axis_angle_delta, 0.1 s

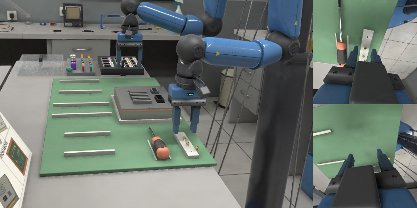R 419 -242 969, 0 0 -100, -100 0 0, 71. L 336 286 919, 0 0 -100, -100 1 0, 41. Base. Camera 637 1238 1342, -21 -92 -34, -98 20 5

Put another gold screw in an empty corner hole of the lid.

right position: 0.0 0.0 0.0
left position: -0.2 0.0 -1.0; rotation: -0.01 0.02 1.00 0.5; gripper: 2.7
base: 0.0 0.0 0.0
